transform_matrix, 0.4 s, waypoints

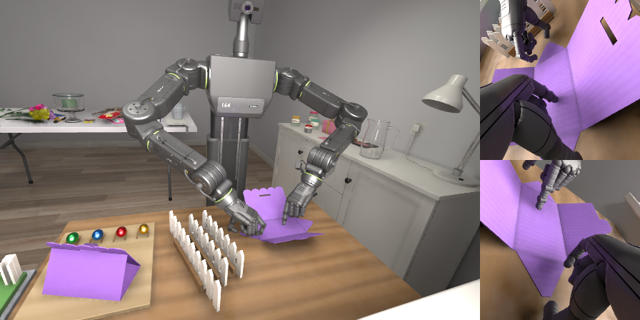R 538 -62 5, 3 7 -100, 42 90 7, 31, tips 13 9 91, 13 69 92, 5 37 62, -8 34 55, -18 33 50. L 484 109 15, -4 9 -100, -44 89 10, 59, tips 13 11 103, 13 -86 105, 5 -37 62, -9 -33 56, -18 -33 50. Base. Camera 1037 -229 424, -91 24 -35, 23 97 7
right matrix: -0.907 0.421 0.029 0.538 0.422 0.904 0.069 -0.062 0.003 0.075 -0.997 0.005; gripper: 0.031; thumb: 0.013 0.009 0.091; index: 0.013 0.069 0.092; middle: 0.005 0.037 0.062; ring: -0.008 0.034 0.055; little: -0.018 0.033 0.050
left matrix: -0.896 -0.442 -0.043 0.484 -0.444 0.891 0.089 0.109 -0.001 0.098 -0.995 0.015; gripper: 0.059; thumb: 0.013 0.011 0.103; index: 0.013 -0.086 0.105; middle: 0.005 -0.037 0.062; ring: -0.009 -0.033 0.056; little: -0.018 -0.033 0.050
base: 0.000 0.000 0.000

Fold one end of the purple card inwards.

right matrix: -0.908 0.418 0.028 0.539 0.419 0.905 0.068 -0.056 0.004 0.074 -0.997 -0.003; thumb: 0.012 0.010 0.090; ring: -0.008 0.033 0.055
left matrix: -0.896 -0.441 -0.054 0.483 -0.445 0.889 0.107 0.111 0.000 0.120 -0.993 0.010; gripper: 0.045; thumb: 0.013 0.010 0.103; index: 0.014 -0.076 0.107; middle: 0.005 -0.036 0.063; ring: -0.008 -0.034 0.055; little: -0.017 -0.033 0.051
